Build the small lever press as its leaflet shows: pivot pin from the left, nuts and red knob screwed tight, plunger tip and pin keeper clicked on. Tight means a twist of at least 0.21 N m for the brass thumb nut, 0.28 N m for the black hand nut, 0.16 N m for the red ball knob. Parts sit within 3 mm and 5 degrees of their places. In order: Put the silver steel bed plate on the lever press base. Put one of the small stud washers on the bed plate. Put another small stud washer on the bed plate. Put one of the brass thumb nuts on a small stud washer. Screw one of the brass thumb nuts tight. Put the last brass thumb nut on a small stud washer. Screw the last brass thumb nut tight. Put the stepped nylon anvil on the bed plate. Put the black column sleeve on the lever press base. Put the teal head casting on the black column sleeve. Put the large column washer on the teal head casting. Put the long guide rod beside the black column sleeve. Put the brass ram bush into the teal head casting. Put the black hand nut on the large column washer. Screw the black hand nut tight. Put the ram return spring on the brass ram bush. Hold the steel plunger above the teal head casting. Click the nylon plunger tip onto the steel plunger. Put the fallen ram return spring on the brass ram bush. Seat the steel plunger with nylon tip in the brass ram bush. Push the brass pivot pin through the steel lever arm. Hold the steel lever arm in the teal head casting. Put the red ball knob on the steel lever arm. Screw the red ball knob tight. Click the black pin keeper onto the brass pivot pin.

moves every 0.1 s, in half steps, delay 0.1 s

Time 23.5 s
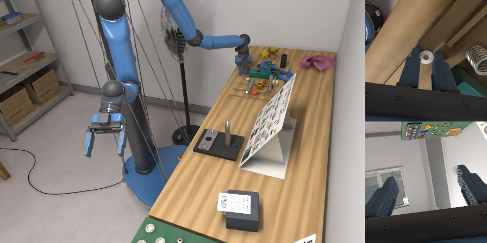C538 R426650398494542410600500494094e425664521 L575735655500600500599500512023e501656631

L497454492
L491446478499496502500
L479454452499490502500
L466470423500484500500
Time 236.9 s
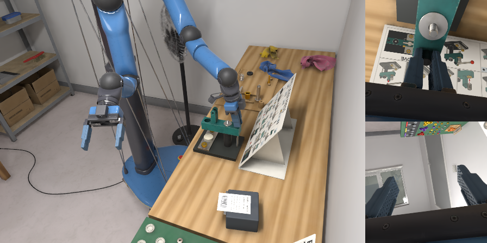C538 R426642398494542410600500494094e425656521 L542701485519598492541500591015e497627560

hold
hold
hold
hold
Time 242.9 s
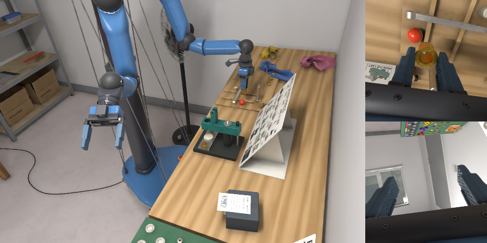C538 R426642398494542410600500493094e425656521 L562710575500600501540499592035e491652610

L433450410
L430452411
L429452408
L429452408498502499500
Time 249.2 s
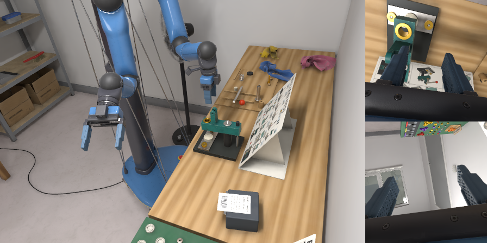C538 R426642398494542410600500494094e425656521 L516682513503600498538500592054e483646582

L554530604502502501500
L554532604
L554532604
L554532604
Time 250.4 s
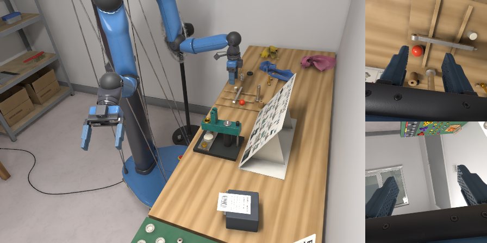C538 R426642398494542410600500494094e425656521 L551703583501600498539501592054e478655615

L556532605503502499500
L556532605
L556530605
L556530605
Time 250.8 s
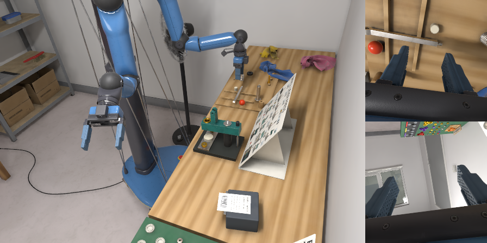C538 R426642398494542410600500494094e425656521 L563710607501600499540501592054e482655618

L558532606502500501500
L558532606
L558530606
L555530602
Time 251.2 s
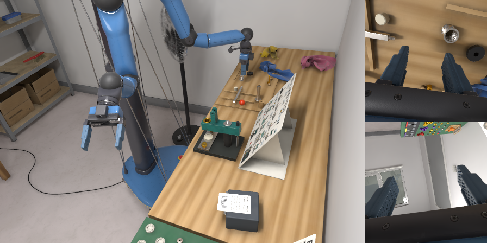C538 R426642398494542410600500494094e425656521 L575717630500600499540501592054e494652622

L551528596503502499500
L543522581
L532514558
L518506531
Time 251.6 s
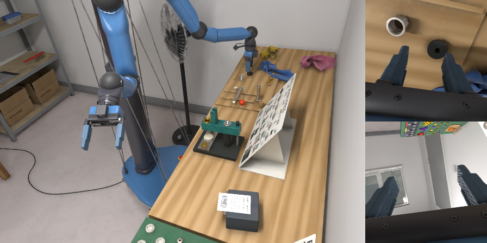C538 R426642398494542410600500494094e425656521 L584723650500600500541500591054e508646630

L508502511
hold
L500498500
hold
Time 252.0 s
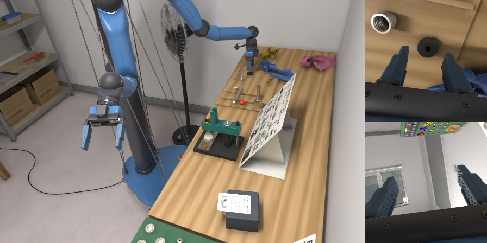C538 R426642398494542410600500494094e425656521 L586724652500600500541500591054e511644632

L501508503
L503520504499500502500
L503532504
L504542502500498500500
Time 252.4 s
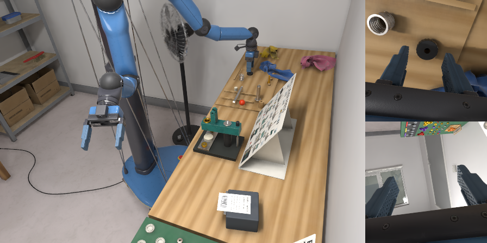C538 R426642398494542410600500494094e425656521 L586727653500600500541500591054e513643632

L502542501
L502528501
L500514500
hold
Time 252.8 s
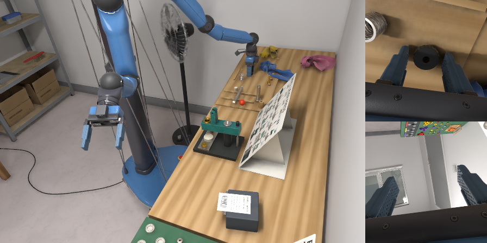C538 R426642398494542410600500494094e425656521 L587734653500600500540500592054e518640634

hold
hold
hold
L497500501500500500460
L497500501500500500460
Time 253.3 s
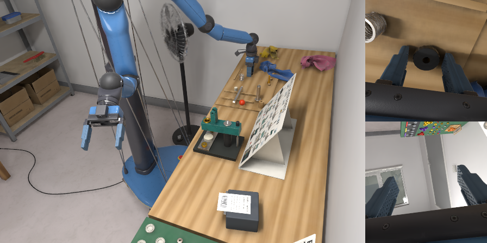C538 R426642398494542410600500494094e425656521 L587735653500600500540500592054e518640634

L500500500500500500460
hold
L500498500500500500460
L500500500500500500490
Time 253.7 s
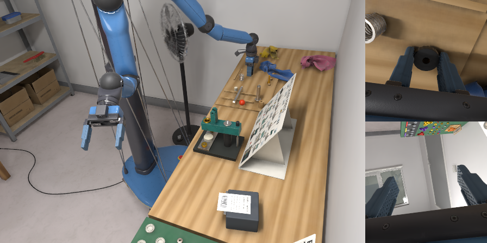C538 R426642398494542410600500494094e425656521 L586735653500600500540500592039e518640634

L500500500500500500490
L500500500500500500490
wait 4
L500486500
L498470495
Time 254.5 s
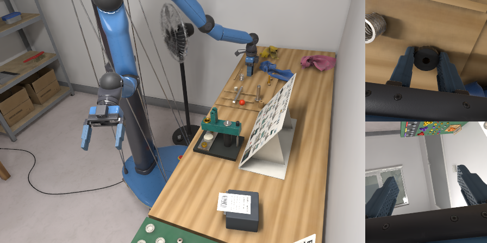C538 R426642398494542410600500494094e425656521 L586734653500600500540500592038e518640634

L491458478
L482450454
L472452424500498500500
L464462400500496500500
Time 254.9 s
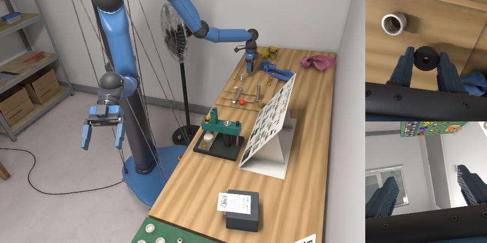C538 R426642398494542410600500494094e425656521 L584725646500600500540500592038e510645630

L458470389500496500500
L458474384499496502500
L459476382499496502500
L459476382497496501500
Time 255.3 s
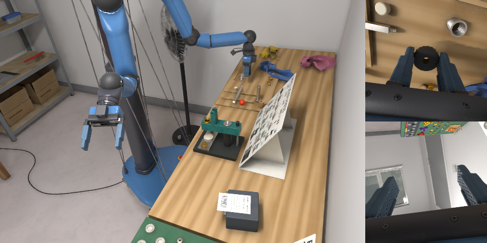C538 R426642398494542410600500493094e425656521 L576718621500600501537499593038e497651621

L457474382497496501500
L457474382
L457476382500496500500
L459476382
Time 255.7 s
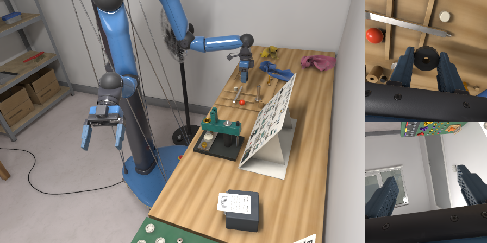C538 R426642398494542410600500493094e425656521 L567712595500600500535500594038e490653615

L459474382497496501500
L457474382497496501500
L457474382500496500500
L457474382499496502500
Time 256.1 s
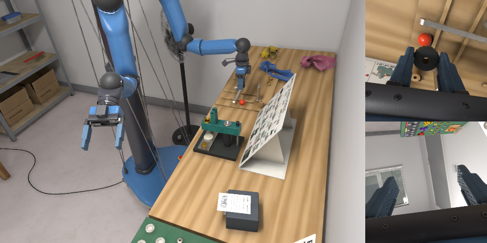C538 R426642398494542410600500493094e425656521 L558707569500600500532500595038e488653610

L458476380497496501500
L460474381
L457474382500496500500
L457474382
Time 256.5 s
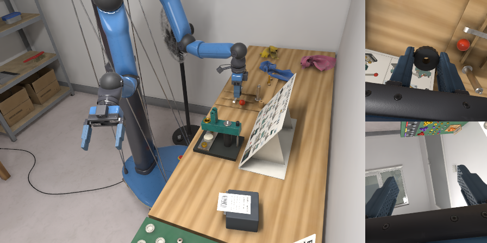C538 R426642398494542410600500493094e425656521 L549701543500600500529500596038e491651600

L458476380497496501500
L457476382497496501500
L458474384
L458474384498496499500
